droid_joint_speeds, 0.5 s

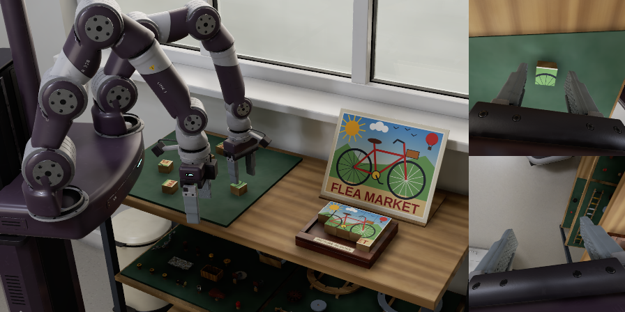R joints -22 20 1 131 0 28 22, 342 -74 251, 0 0 -100, 0 100 0, 94. L joints 33 31 44 93 3 12 110, 343 368 75, 1 -1 -100, -56 -83 1, 56. Torso joints 749. Base. Camera 739 -1333 1085, -21 85 -48, 98 21 -6

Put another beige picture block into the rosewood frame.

[0.00, 0.00, 0.00, 0.00, 0.00, 0.00, 0.00, 0.00, 0.08, -0.02, 0.03, 0.03, -0.02, -0.03, 0.01, 0.40, 0.000, 0.000, 0.000, 0.000]
